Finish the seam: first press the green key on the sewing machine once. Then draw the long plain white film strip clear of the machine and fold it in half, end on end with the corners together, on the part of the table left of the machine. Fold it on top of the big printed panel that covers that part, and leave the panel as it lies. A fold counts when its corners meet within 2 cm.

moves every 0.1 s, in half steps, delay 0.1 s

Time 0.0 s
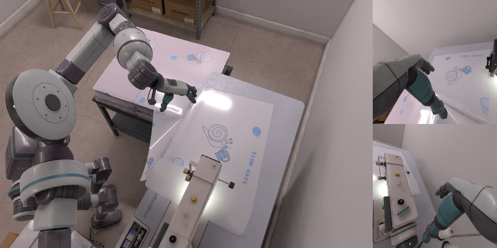C562 R491729250500600500594500535119t521486652i530630654m506630655e397753200 L486743411500600499406500465119t522514652i530370654m506370654e410710506

hold
Li499500500m500502500
Li497500500m500524498
Li495500500m500553482
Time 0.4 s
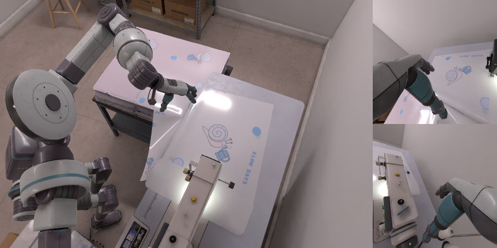C562 R491729250500600500594500535119t521486652i530630654m506630655e397753200 L486743411500600499406500465119t522514652i529370654m506372654e410710506

Li494500499m502565454
Li495500499m503547449
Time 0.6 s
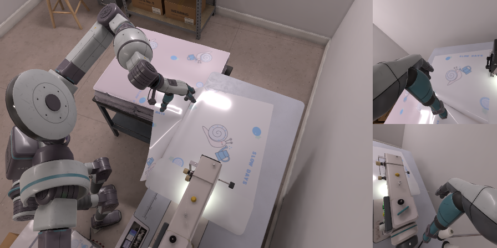C562 R491729250500600500594500535119t521486652i530630654m506630655e397753200 L486743411500600499406500465101t522514652i526371653m506413643e410710506

Lm502520465
hold
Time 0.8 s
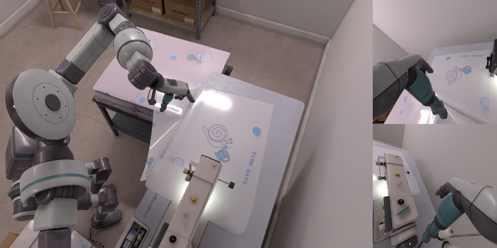C562 R491729250500600500594500535119t521486652i530630654m506630655e397753200 L485743411500600499406500465084t522514652i523375654m508443605e410710506

Lm500502492
Lm500500494
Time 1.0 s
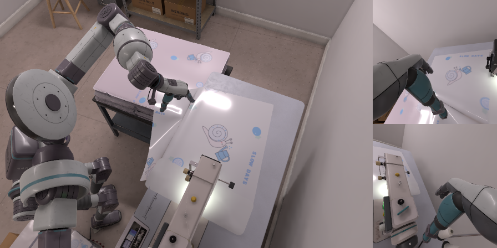C562 R491729250500600500594500535119t521486652i530630654m506630655e397753200 L485743411500600499406500465083t522514652i522376654m508446598e410710506

R500496500 L500496500e504510502
R498486500e516504503 L498486500e516524497
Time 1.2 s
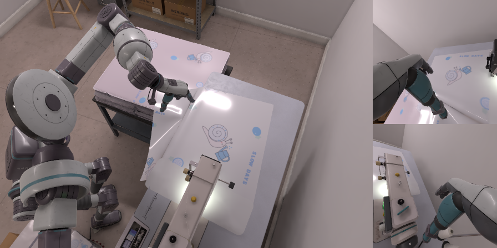C562 R491729250500600500594500535119t521486652i530630654m506630655e397753200 L485743411500600499406500465083t522514652i522376654m508446594e410710506

R498472500e526500506 L498470500e525530494
R500456500e528484506 L500456498e525520490
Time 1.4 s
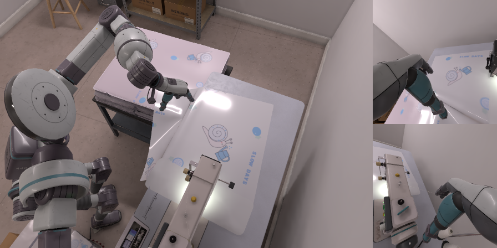C562 R491727250500600500594500535119t521486652i530630654m506630655e398753200 L485740411500600499406500465083t522514652i522376654m508445593e412712506

R500446500500500500500e529472509 L500446498e525514484
R498444500e528468506 L498446500502500500500e523504486
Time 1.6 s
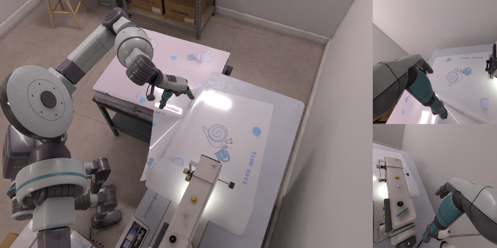C562 R491722250500600500594500535119t521486652i530630654m506630655e401752201 L485735411500600499406500465083t522514652i522376654m508445593e414714505

R500456500e516470505 L500458500e513496489
R500462500e510470503 L500462500e511492489
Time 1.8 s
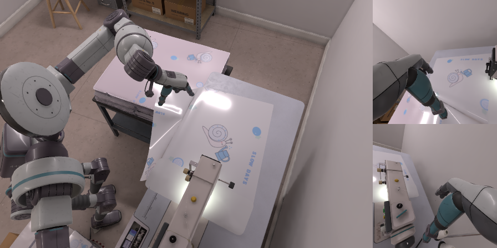C562 R491716250500600501594500535119t521486652i530630654m506630655e404748201 L485729411501600499406500465083t522514652i522376654m508445593e416715503

R500460500e510468503 L502460498e509490489
R500460500e512468503 L500460500e507490489
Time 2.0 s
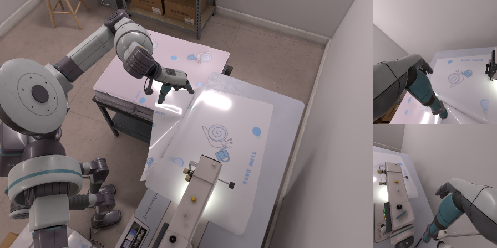C562 R491712250500600500594500535119t521486652i530630654m506630655e405745202 L485725411501600499406500465083t522514652i522376654m508445593e417714502

R500462502e512470503 L500464500e507494489
R502462502e510470505 L500464500e509494489
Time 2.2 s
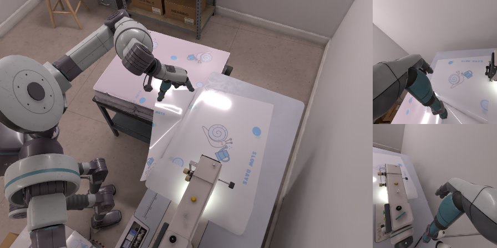C562 R491708250500600500594500535119t521486652i530630654m506630655e406742202 L485721411500600499406500465083t522514652i522376654m508445593e418713501

R502460500e512468505 L502462500e511496485
R502464500e510470505 L502466500e511500485
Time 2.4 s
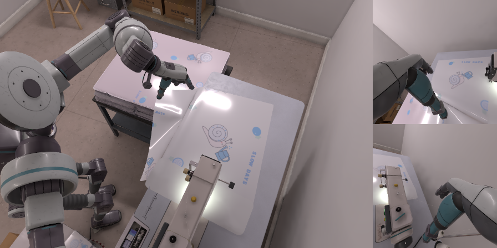C562 R491704250500600500594500535119t521486652i530630654m506630655e407739202 L485717411501600499406500465083t522514652i522376654m508445593e419712499

R502476500e510482505 L502478500e511508485
Re511496507 L502494500e509512489
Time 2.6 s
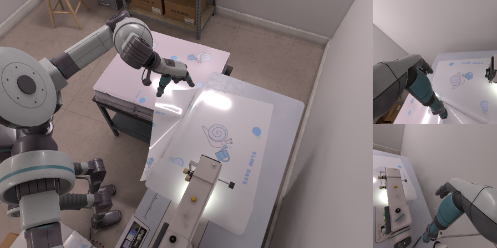C562 R491701250500600500594500535119t521486652i530630654m506630655e408735203 L485714411501600499406500465083t522514652i522376654m508445593e421712498

R502500500
L500500500500500500500
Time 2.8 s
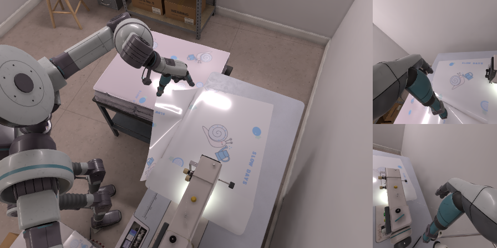C562 R491700250500600500594500535119t521486652i530630654m506630655e409735203 L485714412500600499406500465083t522514652i522376654m508445593e421714497

hold
hold
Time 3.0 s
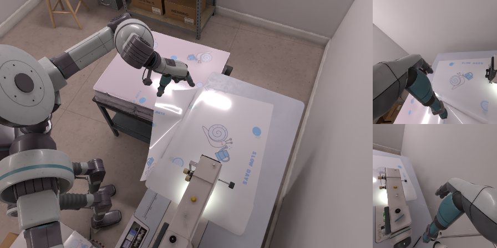C562 R491700250500600500594500535119t521486652i530630654m506630655e410735204 L486714412500600499406500465083t522514652i522376654m508445593e422714496

L500498500
L500502496t500498500i499502500
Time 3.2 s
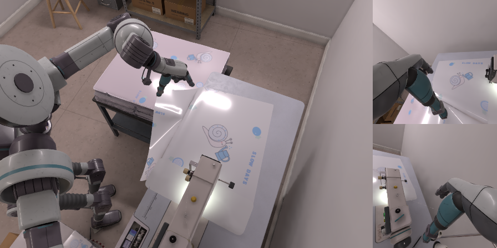C562 R491700250500600500594500535119t521486652i530630654m506630655e410735204 L485713412500600499406500465083t522514652i522376654m508445593e422714496

L496510482498508496500t500495501i499506500e494492505
L489522465497514492500t500492501i500507500e483482517
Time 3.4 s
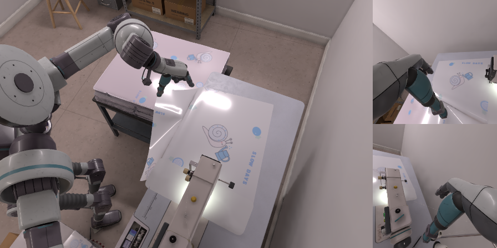C562 R491700250500600500594500535119t521486652i530630654m506630655e410735204 L485714411500600499406500466079t522512652i522380655m508445593e422714496

L480534446495522486500t500491501i500506499e472468526
L476544430494530481500t500490500i500504498e470468526
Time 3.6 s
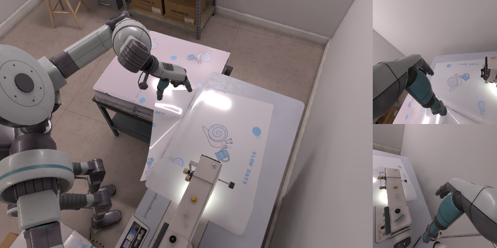C562 R491700250500600500594500535119t521486652i530630654m506630655e410735204 L484717407504600498404503471071t522507653i521385656m508445593e420712498

L475552422492534479500t500490500i500505499e478498520
L475552420492534481500t500490500i500507499e495534508
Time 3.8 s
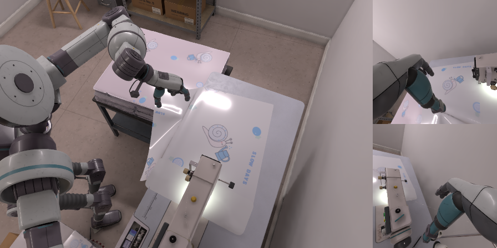C562 R491700250500600500594500535119t521486652i530630654m506630655e410735204 L482721399511599496402510482063t522500653i521388655m508445593e417709500

L475556420492534481500t500489500i500509500e504554498
L475556420490534481500t500489500i500510500e506576497
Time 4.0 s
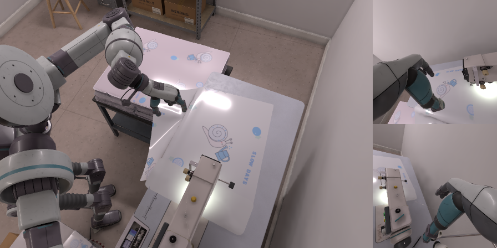C562 R491700250500600500594500535119t521486652i530630654m506630655e410735204 L479727390516598492401516494054t522494653i522393654m508445593e417711501

L475554422490534479500t500490500i500506500e507586491
L475554422492534479500t500496500i500504500
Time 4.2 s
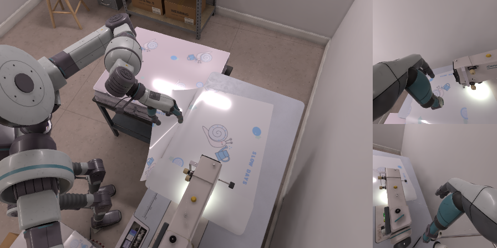C562 R491700250500600500594500535119t521486652i530630654m506630655e410735204 L477732382522597486403523505044t522487653i522400655m508445593e418718500

L475554420492534479500t500497500
L475556420492534481500i500504500
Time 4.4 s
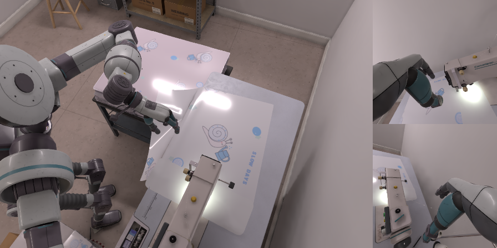C562 R491700250500600500594500535119t521486652i530630654m506630655e410735204 L474738374527594481406530516040t522484653i522401655m508445593e419726499

L477554420492534481500t500492499i501510499m500500497e499574486
L477554422492534479500t499500500i499500500m501500500e497570484
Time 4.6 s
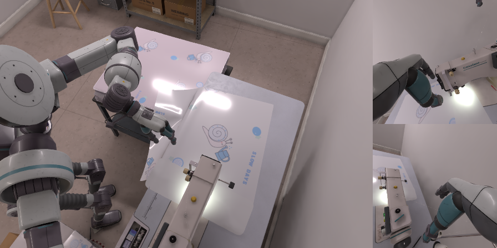C562 R491700250500600500594500535119t521486652i530630654m506630655e410735204 L472743365531592476411537526038t522483653i522404655m508445593e419733497

L475554422492534479500t499501500i499496500m500500501e495576484
L475556422490534479500e492580481
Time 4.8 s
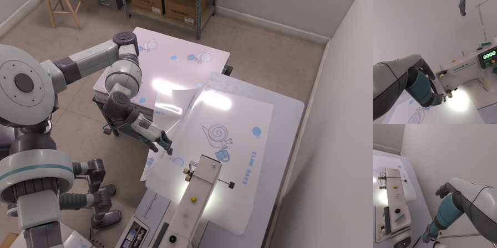C562 R491700250500600500594500535119t521486652i530630654m506630655e410735204 L470748357534589470417544535035t521480653i521406654m509446592e419740496

L479556420490534479500t500501500i500498500
L479556420492534481500
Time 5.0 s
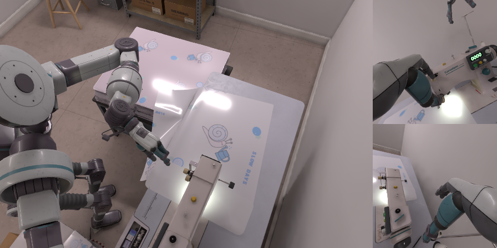C562 R491700250500600500594500535119t521486652i530630654m506630655e410735204 L467754348537585463426551543038t521482653i521402654m508445593e419748493

L477556420492534481500
L477556422492534479500e490566473
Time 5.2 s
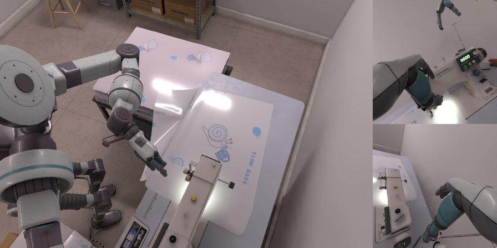C562 R491700250500600500594500535119t521486652i530630654m506630655e410735204 L465759340537582457435557550038t521482653i521402654m508445593e419755491

L477556422492534479500e492558471
L478554424492534481500
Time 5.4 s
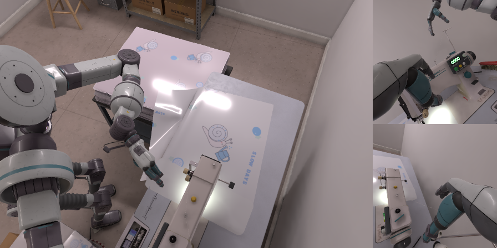C562 R491700250500600500594500535119t521486652i530630654m506630655e410735204 L462764331538578450445563556038t521482653i521402654m508445593e418762488

L482548432491530483500
L486538447493524487500
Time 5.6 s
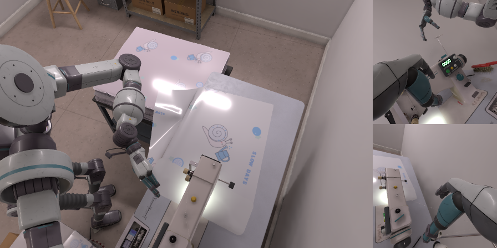C562 R491700250500600500594500535119t521486652i530630654m506630655e410735204 L460769324537574444456567560038t521482653i521402654m508445593e418767484

L493522469497514492500
hold
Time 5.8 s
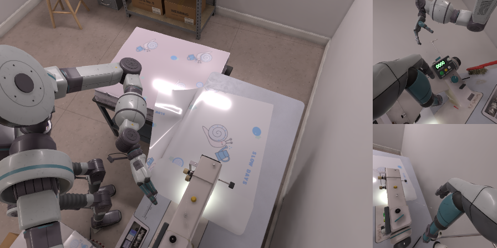C562 R491700250500600500594500535119t521486652i530630654m506630655e410735204 L459773318536571440464570561038t521482653i521402654m508445593e418771481

hold
hold
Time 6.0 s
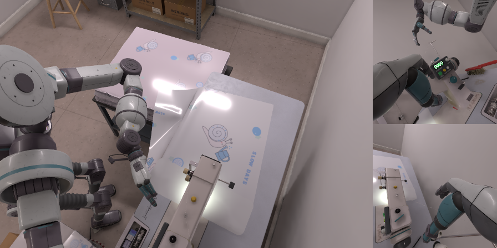C562 R491700250500600500594500535119t521486652i530630654m506630655e410735204 L458773318536571439465571562038t521482653i521402654m508445593e418772481

L502504482
L505506462
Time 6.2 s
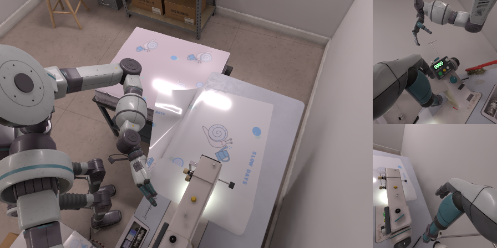C562 R491700250500600500594500535119t521486652i530630654m506630655e410735204 L458773318536571439465571562038t521482653i521402654m508445593e418772481

L507510444500500502500e527520446
L509512437e527522438
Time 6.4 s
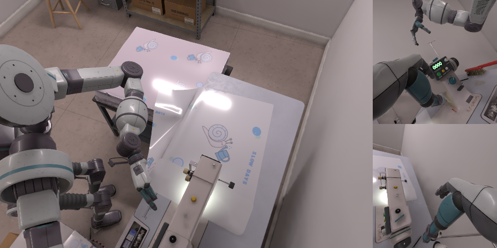C562 R491700250500600500594500535119t521486652i530630654m506630655e410735204 L459774313536571439465571562038t521482653i521402654m508445593e419774477

L508512432498500500500e526526432
L510512435e522526434
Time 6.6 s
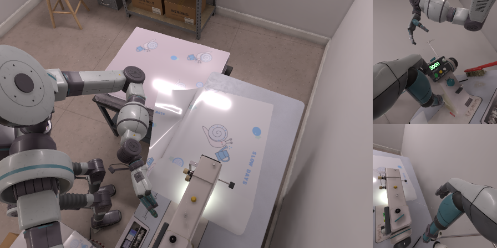C562 R491700250500600500594500535119t521486652i530630654m506630655e410735204 L460775306535571439464570562038t521482653i521402654m508445593e422776471

L514510449e517518447
L517508465e511508465
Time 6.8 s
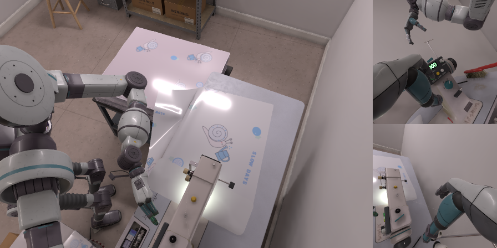C562 R491700250500600500594500535119t521486652i530630654m506630655e410735204 L461777299535571438465571561038t521482653i521402654m508445593e425778464

L511504485
R500500502
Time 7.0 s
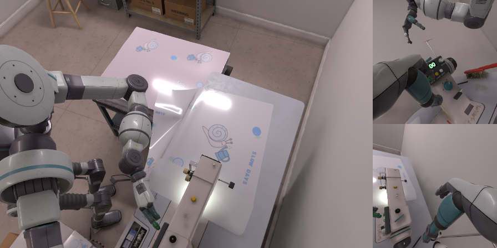C562 R491700250500600500594500535119t521486652i530630654m506630655e410735204 L463777296535571439465571561038t521482653i521402654m508445593e426779460

hold
hold
